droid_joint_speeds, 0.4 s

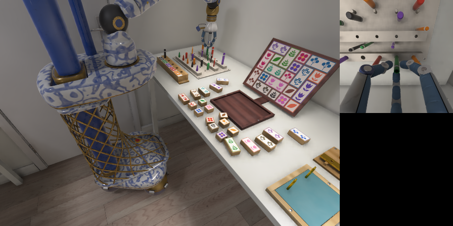R joints -9 63 13 56 -13 62 -39, 656 163 889, 0 0 -100, 49 87 0, 20, tips 0 -18 147, 15 9 147, -16 9 147. Torso joints 578. Base. Camera -57 -796 1312, 31 69 -65, 91 -42 -2

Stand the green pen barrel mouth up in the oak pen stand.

[0.00, 0.00, 0.00, 0.00, 0.00, 0.00, 0.00, 1.00, 0.000, 0.037, -0.017, -0.041, -0.024, -0.027, 0.041, -0.025, -0.025, 0.000, 0.000, 0.000, 0.000]
